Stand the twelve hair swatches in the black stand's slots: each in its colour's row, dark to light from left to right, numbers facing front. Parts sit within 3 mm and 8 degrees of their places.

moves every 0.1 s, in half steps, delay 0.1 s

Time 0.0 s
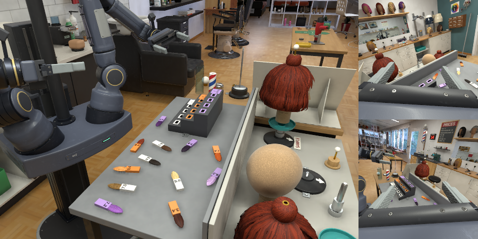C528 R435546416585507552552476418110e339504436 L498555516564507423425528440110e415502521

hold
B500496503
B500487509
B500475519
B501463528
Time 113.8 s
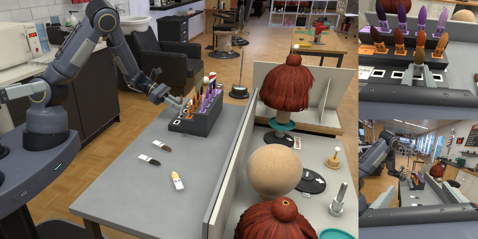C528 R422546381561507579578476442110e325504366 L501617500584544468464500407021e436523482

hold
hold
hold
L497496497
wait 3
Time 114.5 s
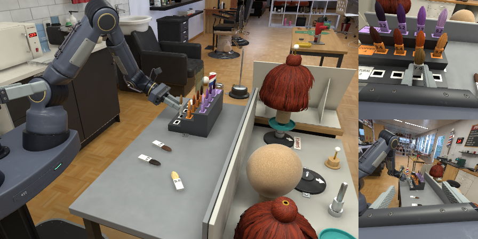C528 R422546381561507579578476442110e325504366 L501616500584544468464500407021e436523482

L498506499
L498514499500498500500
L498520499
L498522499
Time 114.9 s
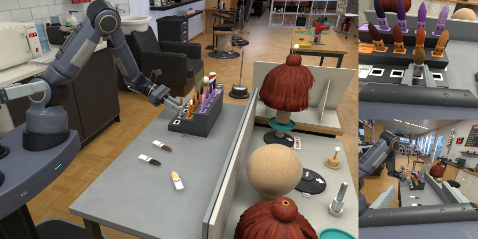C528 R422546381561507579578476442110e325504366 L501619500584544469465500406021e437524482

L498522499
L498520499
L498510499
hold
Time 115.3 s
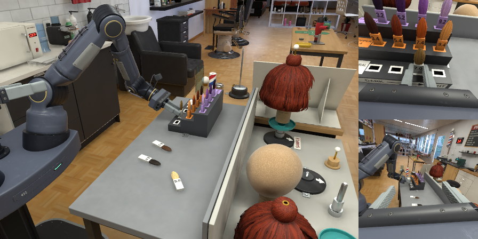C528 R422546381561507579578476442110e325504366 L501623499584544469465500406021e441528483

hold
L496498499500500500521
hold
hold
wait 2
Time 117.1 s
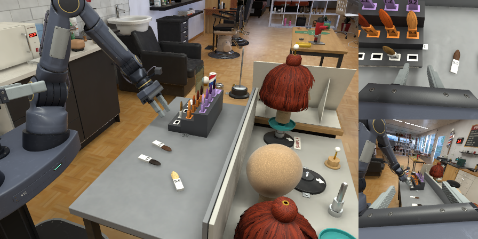C528 R422546381561507579578476442110e325504366 L485617484554581479460503408042e414508469

L477500434517502537500
L477502434516502537500
L477504434516502535500
L479504434518502535500
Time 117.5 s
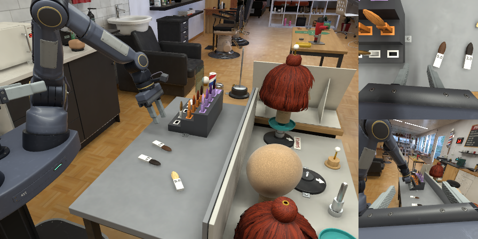C528 R422546381561507579578476442110e325504366 L481617470531595489457504410042e412514441

L479504434517502537500
L479506434516502537500
L481508435516504535500
L482508433516504535500
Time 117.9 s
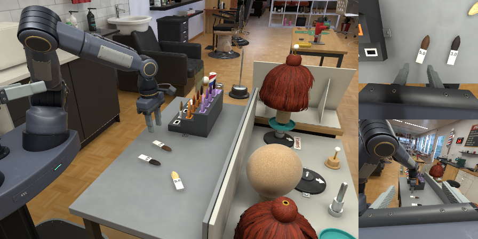C528 R422546380561507579578476442110e325504366 L476618456505600502454504411042e412525422

L484510434516504537500
L483512436516502537500
L485518436516502537500
L485522443516504535500e532562472
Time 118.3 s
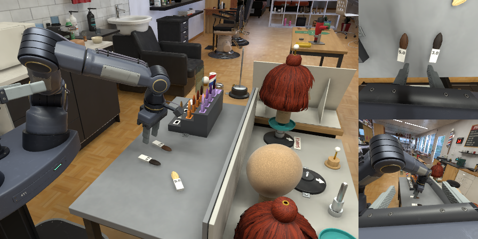C528 R422546380561507579577476442110e325504366 L473620442479597515451502413042e415536412

L488528458514504534500e538566479
L492530474514502530500e541560490
L497520491508500520500
hold
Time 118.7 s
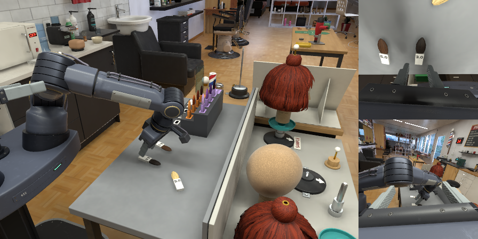C528 R422546380561507579578476442110e325504366 L471626432457586526449500414042e423549408

hold
L497498501
L499502502
L499516502
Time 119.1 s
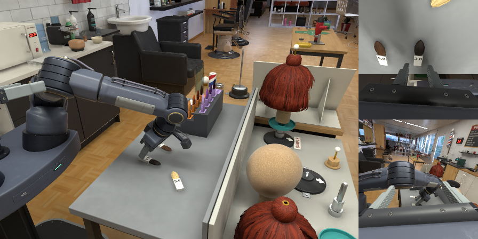C528 R422546380561507579578476442110e325504366 L471627432454584527449500414042e424551408

L501530503499500497500
L501530503
L499520502
hold
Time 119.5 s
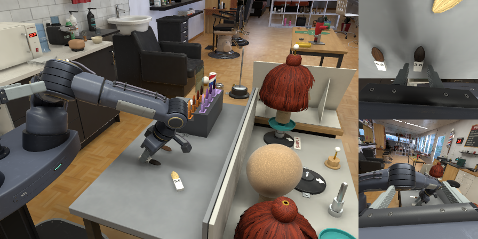C528 R422546380561507579578476442110e325504366 L471632432455585527449500414042e425553408

L497502501
L499500502500500500460
L499498502500500500460
L499498502500500500460
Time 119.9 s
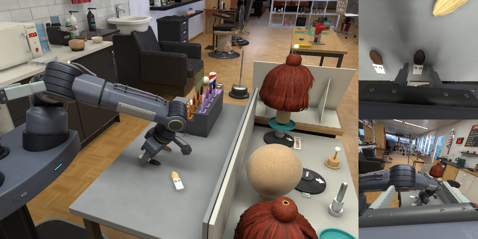C528 R422546380561507579578476442110e325504366 L471633432455585527449500414042e426553408

hold
L497500501500500500463
hold
hold
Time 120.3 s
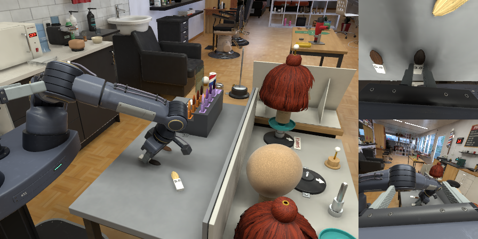C528 R422546380561507579578476442110e325504366 L471633432455585527449500414021e426553408

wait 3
L493482508494500492500
L489466520491498482500
L490458539488498473500
L491460560486498470500
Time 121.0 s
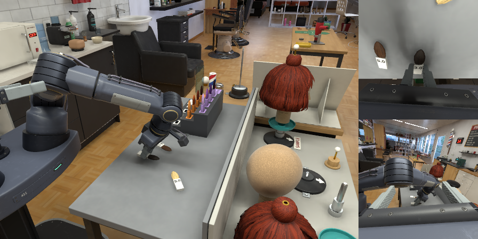C528 R422546380561507579578476442110e325504366 L470629435462590523450500414021e422548408

L497462581485496468500e465432529
L504466592485496468500e478438537
L512470599484498465500e490440549
L518474600484498465500
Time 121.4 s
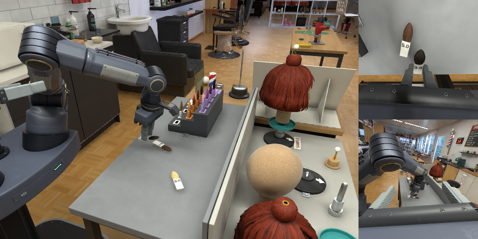C528 R422546380561507579578476442110e325504366 L470621452484598511452502412021e415533414

L522476600485496468500
L525478598485496468500
L529480598485496468500
L531482598485496468500
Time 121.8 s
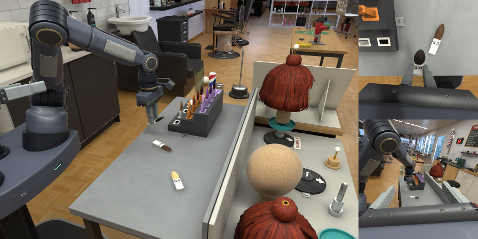C528 R422546381561507579578476442110e325504366 L475617473508600499455503411021e416521430

L536484598486496466500
L538486596484496465500
L539488593483498467500
L545488594484498465500e515492616
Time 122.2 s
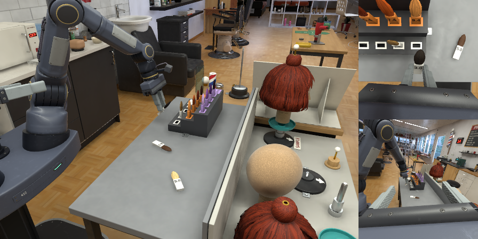C528 R422546381561507579578476442110e325504366 L483614493532594488458503409021e418512454

L549488589486496466500
L550490586485496468500
L556494587484496465500
L562500581484496465500
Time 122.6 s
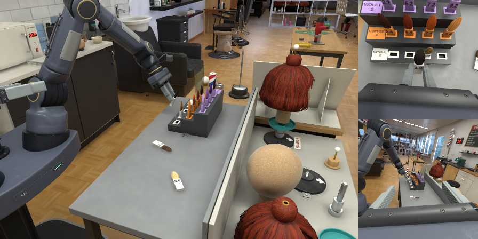C528 R422546381561507579578476442110e325504366 L494612512553582479461502408021e423513477

L563506565486496466500e557554556
L559514544485498468500
L548520522483498467500
L534522507485498468500
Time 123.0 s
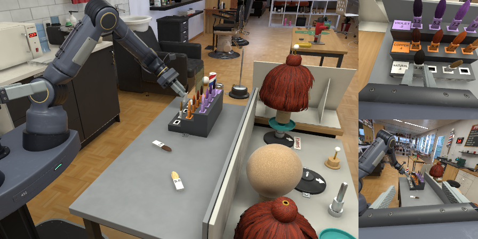C528 R422546381561507579578476442110e325504366 L507614525572564472463501407021e434523490

L516514497490498480500
L504506495
hold
hold
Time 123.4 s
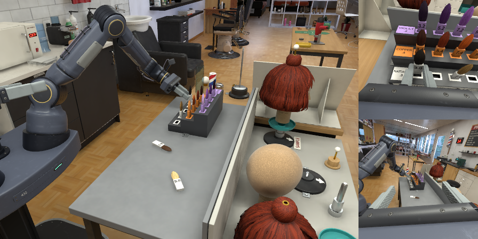C528 R422546381561507579578476442110e325504366 L511617525579553469464499407021e438529495

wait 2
L496506499
L496512499502498501500
L496520501
L496522499
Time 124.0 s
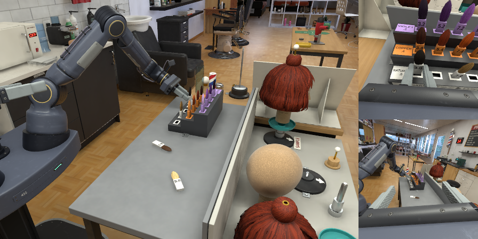C528 R422546381561507579578476442110e325504366 L510618525579553470465500406021e439530495

L498522499
L498520499
hold
hold
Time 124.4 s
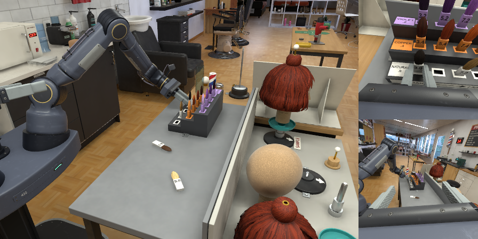C528 R422546381561507579578476442110e325504366 L510623525579554470465500406021e441533496

hold
L498498499500500500521
hold
hold
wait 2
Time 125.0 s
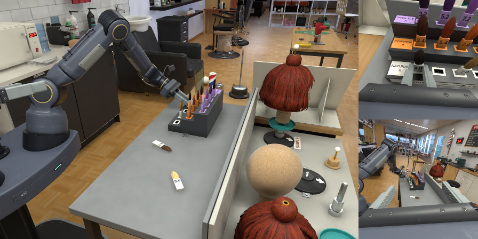C528 R422546381561507579578476442110e325504366 L510624525579553470465500406023e441533497

hold
L496496501500502500500
L484486503504502508500
L468474507510504516500
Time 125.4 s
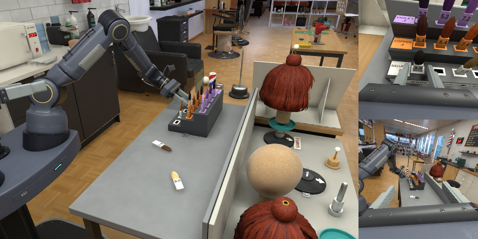C528 R422546381561507579578476442110e325504366 L510624526578554470464500407042e441533497

L452462499515506524500e465450466
L443460488518506529500
L444464465519506531500
L450474448519506533500
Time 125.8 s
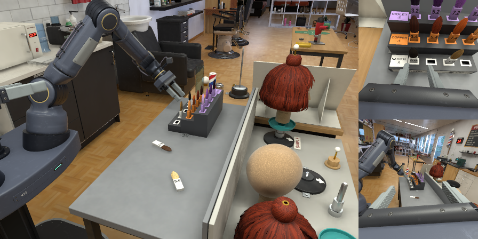C528 R422546381561507579578476442110e325504366 L500616524566570474461503408042e434524490

L460486437519506533500
L466492428519506533500e472470424
L470496425519506531500e486484412
L475498422519508531500
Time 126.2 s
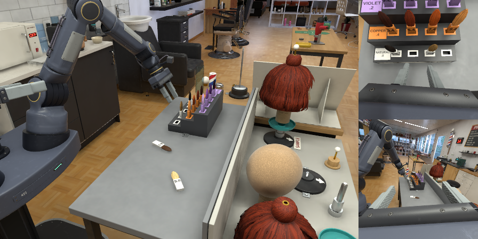C528 R422546381561507579578476442110e325504366 L492614511547587482456506411042e425514477

L476502423519508533500
L478504424519506533500
L480506424519506531500
L480508424519506531500
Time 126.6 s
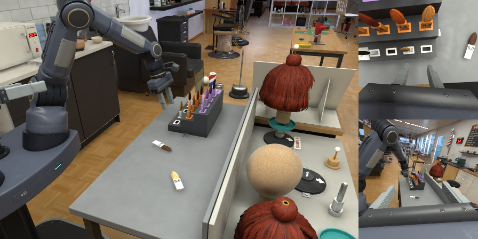C528 R422546381561507579578476442110e325504366 L487614495524597494450507414042e424515456

L482510427517506531500
L484510426517506533500
L487512424519506533500
L487514424519506531500
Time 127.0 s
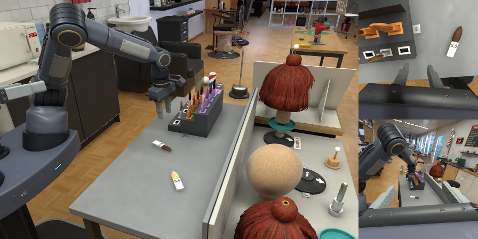C528 R422546381561507579578476442110e325504366 L484616479501600507444506417042e425523436

L486516426517506531500
L487518429517506531500e512562443
L489524429517506533500
L490528434517506533500
